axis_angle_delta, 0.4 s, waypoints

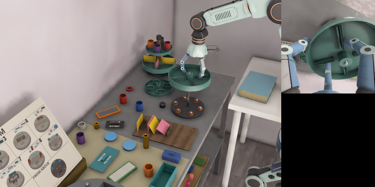R 475 -87 198, 2 6 -100, 31 95 6, 84, tips 0 -54 146, 42 24 146, -41 24 146. Base. Camera 232 1248 1025, 30 -76 -58, -94 -35 -3

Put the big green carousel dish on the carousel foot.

position: -0.1 0.0 -8.4; rotation: 0.80 -0.60 -0.05 0.2; gripper: 6.9; thumb: 0.0 2.6 -0.4; index: -3.0 -2.0 -1.0; middle: 3.0 -2.0 -1.0
